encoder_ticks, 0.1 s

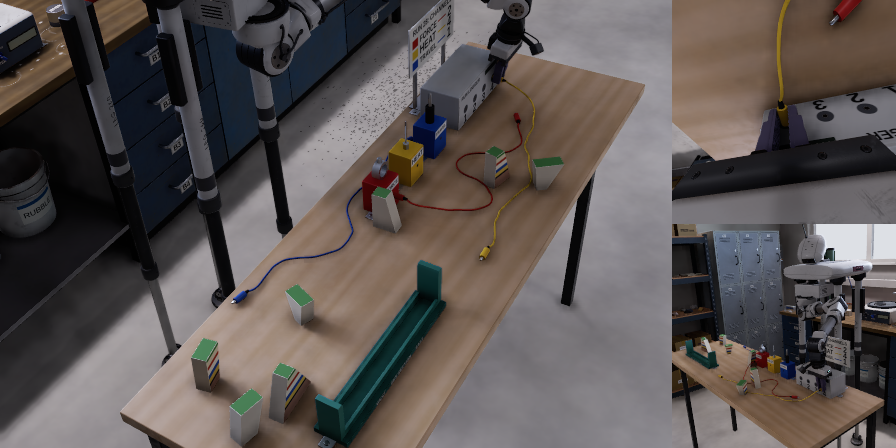R joints -71 107 120 69 65 79 17, 676 426 53, -16 2 -99, -11 -99 0, 13. Torso joints 672. Base. Camera 1175 -1479 1296, -35 66 -67, 91 42 -6
1236,3264,3410,2835,2788,2944,2246,13,672,0,0,2048

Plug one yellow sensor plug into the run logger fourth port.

1233,3273,3402,2843,2789,2945,2261,36,672,0,0,2048
